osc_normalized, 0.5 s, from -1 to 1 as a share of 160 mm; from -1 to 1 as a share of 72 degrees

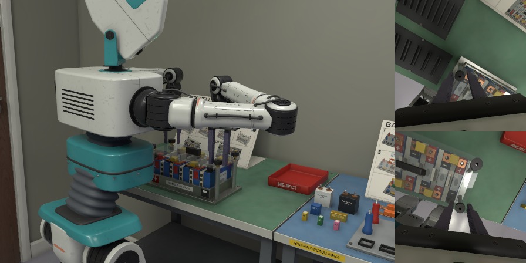R 338 -201 967, 0 0 -100, 31 -95 -1, 38. L 414 102 966, -1 0 -100, 72 -69 -1, 39. Base. Camera -695 -1044 1399, 72 65 -24, 68 -73 3

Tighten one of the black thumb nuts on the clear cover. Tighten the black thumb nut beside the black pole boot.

[-0.002, 0.000, -0.003, -0.002, -0.002, 0.521, 0.77, 0.000, 0.001, -0.001, -0.001, -0.002, 0.522, 0.77, 0.000, 0.000, 0.000]
